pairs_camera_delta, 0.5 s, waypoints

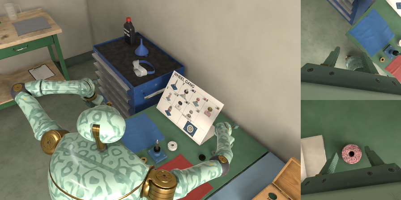R 452 256 1476, 30 46 83, 67 52 -53, 76. L -287 40 1350, 14 49 86, 91 29 -31, 60. Base. Camera 2050, 0 -73 -68

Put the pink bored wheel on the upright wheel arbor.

R: position x=+0 y=+13 z=+12 rotation rx=+0.1 ry=+0.5 rz=+0.3 | L: position x=+0 y=-1 z=+0 | base forward=+0 left=+0 turn_left=+0.0
